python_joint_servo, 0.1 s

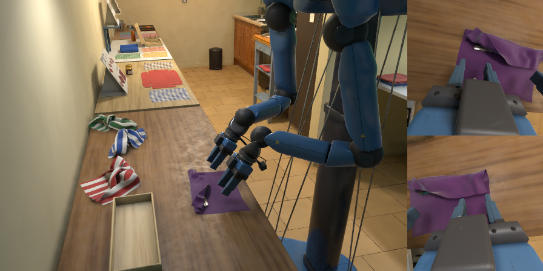R joints -37 -23 119 -22 -68 40, 380 -89 868, 58 0 -82, -1 -100 0, 45. L joints -35 -23 119 -21 -67 38, 380 92 868, 57 -1 -82, -1 -100 0, 45. Torso joints 738. Base. Camera 647 1065 1540, -18 -89 -42, -98 21 -2
right.servo_j([-0.641, -0.399, 2.077, -0.385, -1.191, 0.701])
right.gripper.move(0.045)
left.servo_j([-0.618, -0.405, 2.081, -0.363, -1.177, 0.665])
left.gripper.move(0.045)
torso.move(0.738)
base.move(0.000, 0.000, 0.000)

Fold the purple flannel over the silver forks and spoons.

right.servo_j([-0.617, -0.382, 2.096, -0.318, -1.277, 0.648])
left.servo_j([-0.606, -0.388, 2.097, -0.312, -1.263, 0.625])
